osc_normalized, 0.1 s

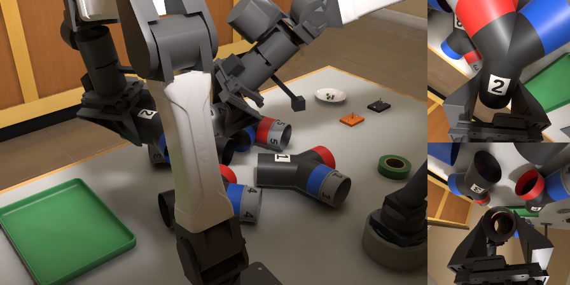R 314 126 126, 36 59 -72, -93 20 -29, 59. L 374 256 118, 2 -20 -98, -58 80 -18, 61. Camera -314 537 545, 72 -45 -53, -53 -85 0

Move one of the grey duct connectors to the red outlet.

[-0.001, 0.003, 0.007, 0.000, 0.000, 0.000, -0.29, 0.002, -0.001, 0.003, 0.000, 0.000, 0.000, -0.35]
